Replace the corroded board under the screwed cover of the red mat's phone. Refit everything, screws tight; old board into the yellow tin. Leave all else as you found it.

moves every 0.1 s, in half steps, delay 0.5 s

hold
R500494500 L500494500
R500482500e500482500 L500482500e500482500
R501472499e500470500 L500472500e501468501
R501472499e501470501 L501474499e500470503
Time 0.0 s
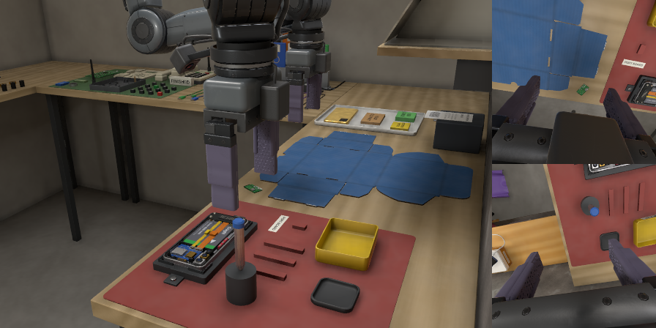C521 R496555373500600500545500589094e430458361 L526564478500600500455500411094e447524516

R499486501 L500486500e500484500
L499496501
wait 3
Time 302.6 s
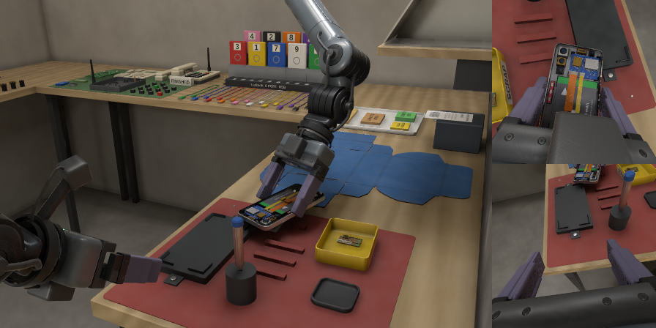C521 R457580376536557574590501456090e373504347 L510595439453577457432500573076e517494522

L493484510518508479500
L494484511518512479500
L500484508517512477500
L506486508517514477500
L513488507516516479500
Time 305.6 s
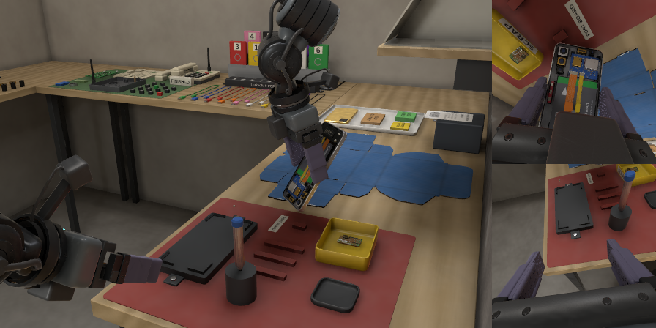C521 R457580376536557574590501456090e373504347 L526581446528596509469500595076e526485505

L531502503503510480500
L531502503503510480500
L531502503503510480500
L527502501503508480500
L524504501501506479500
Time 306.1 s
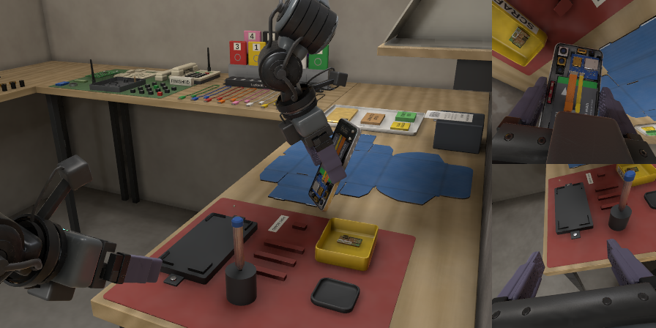C521 R457580376536557574590501456090e373504347 L535581447545589509480500598076e527484504

L523504500501504479500
L521504501503502480500
L517504500503502480500
L511504500501502479500
L510502501501500479500
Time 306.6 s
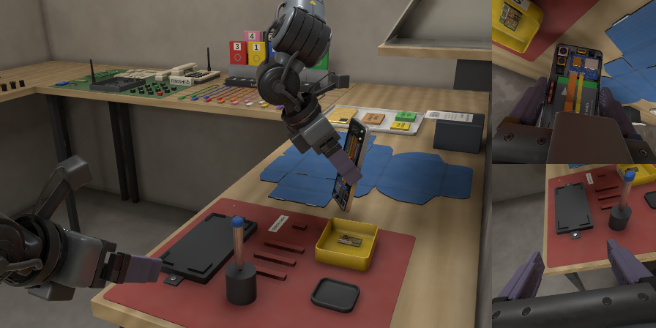C521 R457580376536557574590501456090e373504347 L544582448562578507488500599076e528483502

L511500503503500480500
L513500501503500480500
L511502500501500479500
L510502501501500479500
L510500501500500480500
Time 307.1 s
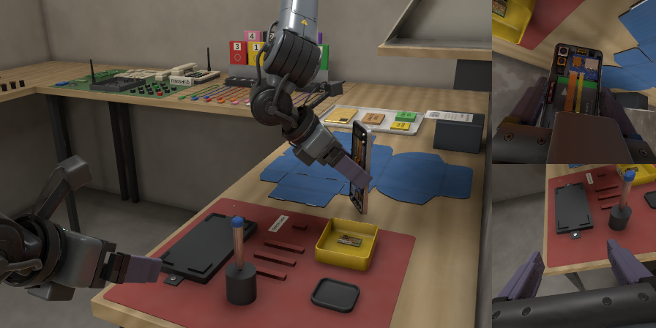C521 R457580376536557574590501456090e373504347 L548584448576565507491500600076e527484497

L510502501501500482500
L510504501503500480500
L508502500503500480500
L508502500501500482500
L508502500501500484500
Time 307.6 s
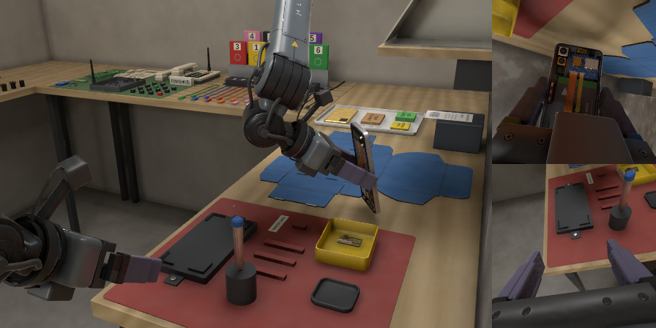C521 R457580376536557574590501456090e373504347 L552584448587548508490500600076e523489491

L507502501503500486500
L506502500500500489500
L503502500500500492500
hold
hold
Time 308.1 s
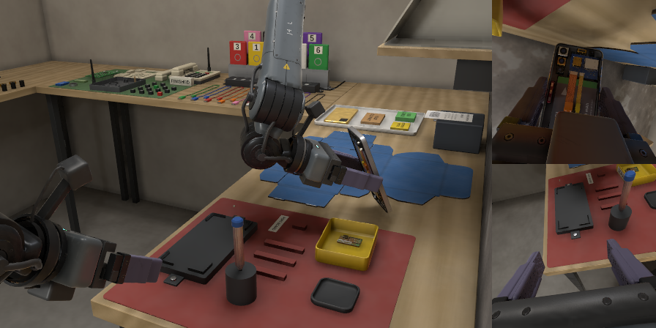C521 R457580376536557574590501456090e373504347 L554585449594532509490500600076e518493486

hold
hold
hold
hold
Le493502487
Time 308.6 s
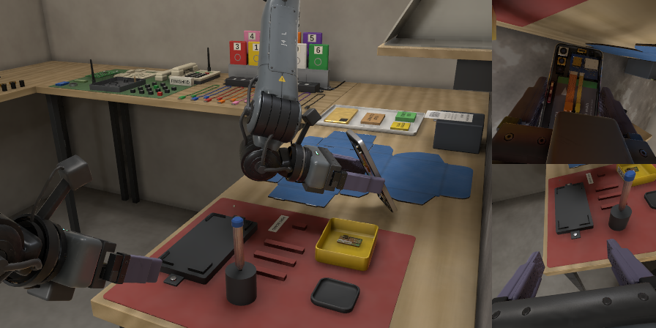C521 R457580376536557574590501456090e373504347 L555585449597524509490500600076e514496482

Le487506479
Le484506476
Le484506476
Le484506476
L501500499501504496500
L504502499500506492500
L506504500500504489500
L506502500501502484500
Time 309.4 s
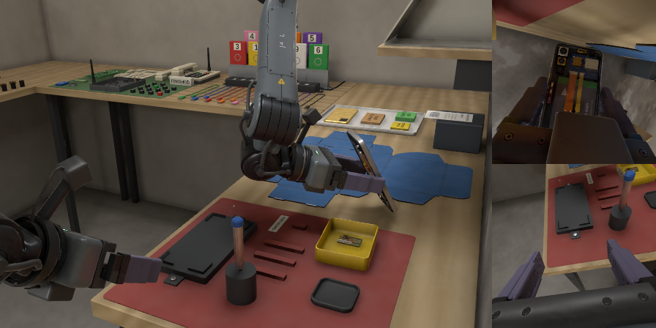C521 R457580376536557574590501456090e373504347 L555585449597524509491500600076e512497479

L507498499503500483500
L507492501501500482500
L510488501500500483500
L508486500500502483500
L506480500503500483500
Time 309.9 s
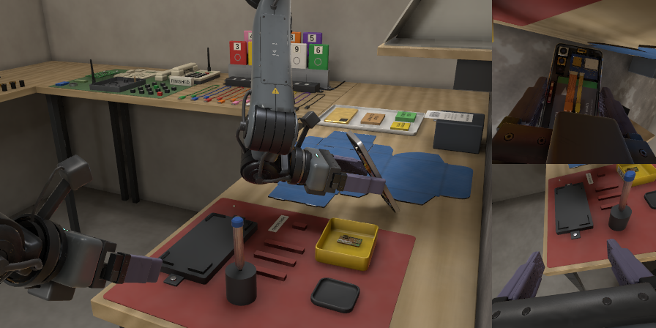C521 R457580376536557574590501456090e373504347 L556586448598519506493500600076e508499474

L504476501501500484500
L506472500500500486500
L507468501500500486500
L506468500500500486500e499502501
L506472500501500487500e497502500
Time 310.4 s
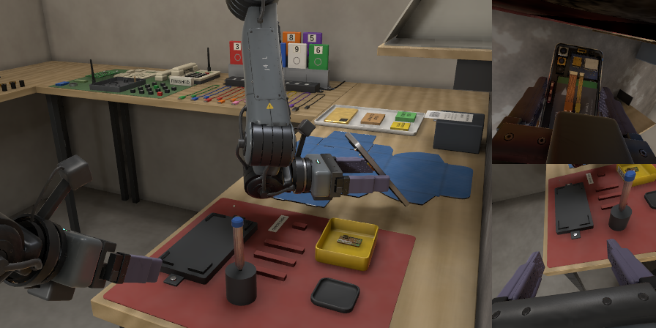C521 R457580376536557574590501456090e373504347 L558584448600502506494500600076e501503472

L503478500501500490500e497502500
L503482500501500493500e496502499
hold
L500498500
hold
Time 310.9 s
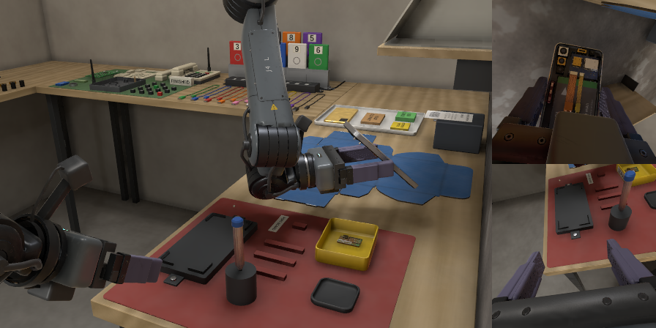C521 R457580376536557574590501456090e373504347 L560576449599488506494500600076e500504472

hold
hold
hold
hold
hold
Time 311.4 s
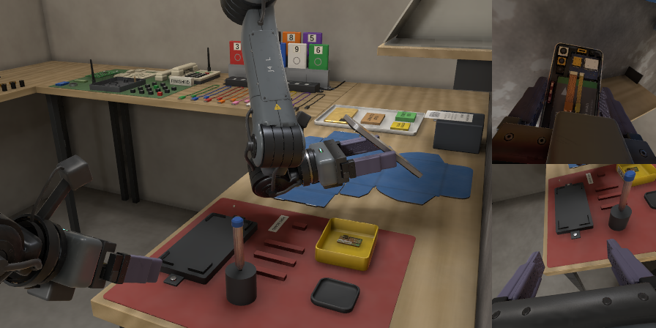C521 R457580376536557574590501456090e373504347 L560572449598483506494500600076e500504472

Le487504490
Le477506483
hold
L501496501504498499500
L501496504511498500500
L500494506514498500500
L500492508517496500500e497502500
L501492510521496501500e492504497
L500494508521496501500e490504496
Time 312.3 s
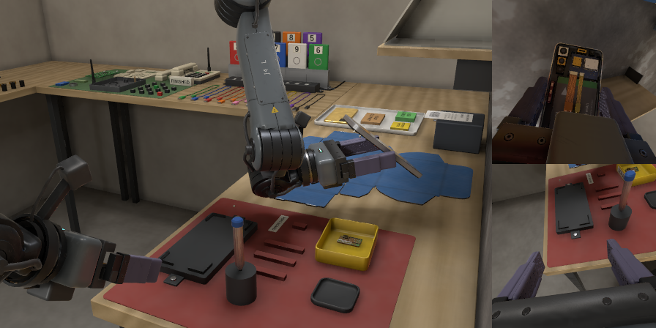C521 R457580376536557574590501456090e373504347 L560573449598483506494500600076e497505470

L499500510521496501500
L500502508521496501500
L500504508520498500500
L501504507517498500500
L501506507514496500500
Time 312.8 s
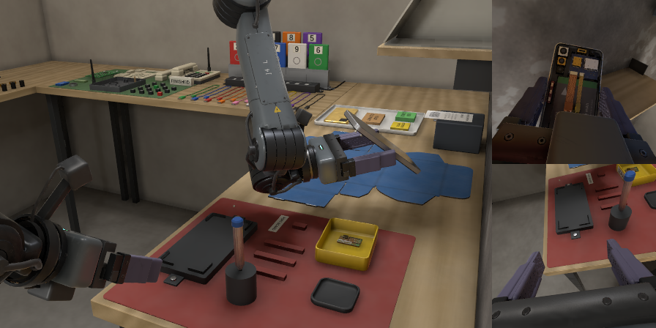C521 R457580376536557574590501456090e373504347 L560571451598483506491485598076e496505470

L500504506511498500500
L499502504507498501500
L500500503504498501500
L501500501503500500500
hold
